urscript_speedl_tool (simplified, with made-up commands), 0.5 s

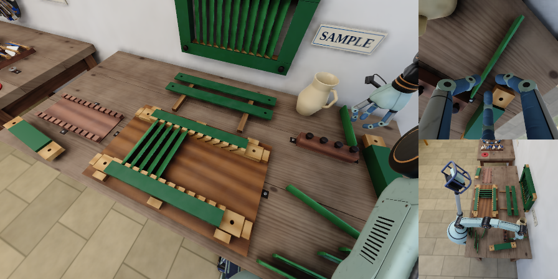R 581 448 389, 0 100 0, 96 0 -29, 31, tips 0 -24 146, 21 12 147, -20 12 147. Base. Head 23 56. Camera 517, 0 83 56, 100 0 0

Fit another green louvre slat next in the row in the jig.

speedl(in_tool([0.002, -0.001, 0.020, 0.00, 0.00, 0.00]), a=5)
rq_move(199)
set_thumb([0.000, 0.000, 0.000])
set_index([0.000, 0.000, 0.000])
set_middle([0.000, 0.000, 0.000])
set_base([0.000, 0.000, 0.000])
set_head([0.00, 0.00])
